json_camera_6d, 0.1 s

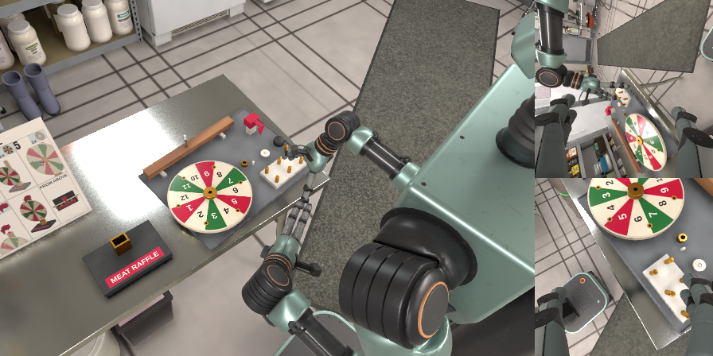R 77 6 1244, -48 57 67, -19 -81 56, 126, tips 0 -85 140, 12 84 141, -12 84 141. L 59 130 992, 25 -28 92, -28 89 35, 126, tips 0 75 145, 12 -74 147, -12 -74 147. Base. Camera 1127, 8 -58 -81
{"right": {"position": [0.077, 0.006, 1.244], "rotation": [-0.858, -0.138, -0.494, -0.190, -0.809, 0.556], "gripper": 0.126, "thumb": [0.000, -0.085, 0.140], "index": [0.012, 0.084, 0.141], "middle": [-0.012, 0.084, 0.141]}, "left": {"position": [0.059, 0.130, 0.992], "rotation": [0.926, 0.346, -0.149, -0.278, 0.895, 0.350], "gripper": 0.126, "thumb": [0.000, 0.075, 0.145], "index": [0.012, -0.074, 0.147], "middle": [-0.012, -0.074, 0.147]}, "base": [0.000, 0.000, 0.000]}

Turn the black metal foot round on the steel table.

{"right": {"position": [0.072, 0.006, 1.245], "rotation": [-0.861, -0.136, -0.490, -0.190, -0.808, 0.558], "gripper": 0.126, "thumb": [0.000, -0.085, 0.140], "index": [0.012, 0.084, 0.140], "middle": [-0.012, 0.084, 0.140]}, "left": {"position": [0.054, 0.131, 0.993], "rotation": [0.926, 0.345, -0.153, -0.276, 0.895, 0.350], "gripper": 0.126, "thumb": [0.000, 0.075, 0.145], "index": [0.012, -0.074, 0.147], "middle": [-0.012, -0.074, 0.147]}, "base": [0.040, 0.029, 0.082]}
